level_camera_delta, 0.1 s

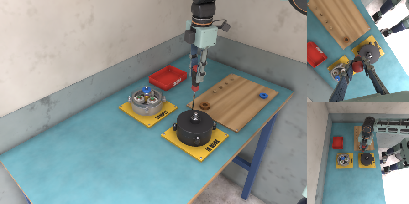R 147 491 815, 0 100 0, 41 0 -91, 31. Base. Camera 1583, -1 60 80, 100 1 0

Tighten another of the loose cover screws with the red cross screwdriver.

R499501500500502501469
